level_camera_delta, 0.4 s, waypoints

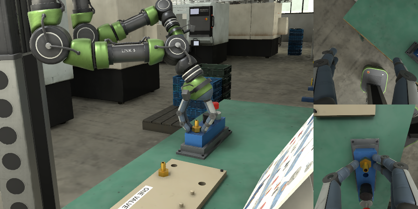R 109 318 904, -2 100 0, -90 -2 44, 31, tips 0 -24 145, 12 23 147, -12 24 147. L 122 178 1344, 37 93 7, 9 4 -100, 126, tips 0 75 145, 12 -74 147, -12 -74 147. Base. Camera 397, -1 26 97, 100 3 0

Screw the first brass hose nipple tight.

R503498499500456498499t500500500i500500500m500500500 L500500500500501500500 B500500500
